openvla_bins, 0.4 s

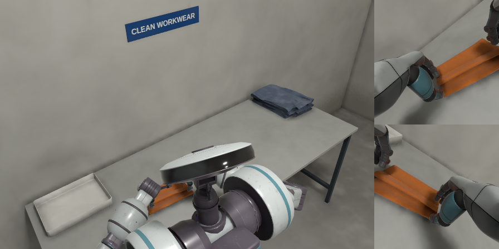R -7 335 1740, 2 80 60, -50 -52 69, 45, tips 22 25 153, 30 91 155, 6 91 154. L -206 405 1657, 3 79 61, 51 51 -69, 45, tips 22 -25 153, 30 -91 154, 6 -91 154. Base. Camera 2176, -4 -81 -58

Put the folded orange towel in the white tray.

128 127 127 125 130 125 98 128 128 128 128 128 128 128 128 128 128 127 127 124 131 126 98 128 128 128 128 128 128 128 128 128 128 128 128
